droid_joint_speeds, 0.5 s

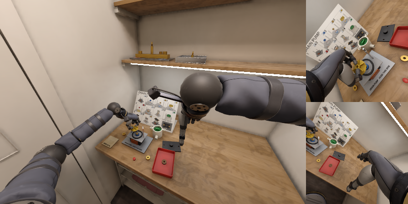R joints 116 15 -84 111 81 -96 95, 441 35 382, 0 0 -100, 100 0 0, 96, tips 15 -12 123, 21 106 124, 4 106 125, -13 107 122, -28 104 102. L joints 41 55 -30 89 70 -68 -10, 593 364 148, -1 0 -100, -90 43 1, 7, tips 18 -31 107, 18 -61 109, 6 -45 63, -10 -43 56, -22 -42 51. Torso joints 773. Base. Camera 136 34 652, 81 33 -48, 38 -93 0

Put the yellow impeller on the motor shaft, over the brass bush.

[0.00, 0.00, 0.00, 0.00, 0.00, 0.00, -0.01, 0.00, 0.000, 0.000, 0.000, 0.000, 0.000, 0.000, 0.000, 0.000, 0.000, 0.000, 0.000, 0.000, 0.000, 0.000, 0.000, 0.03, -0.08, -0.04, -0.07, -0.08, 0.02, 0.02, 1.00, -0.001, -0.006, -0.002, -0.001, 0.006, -0.002, 0.000, 0.000, 0.000, 0.000, 0.000, 0.000, 0.000, 0.000, 0.000, 0.000, 0.000, 0.000, 0.000]
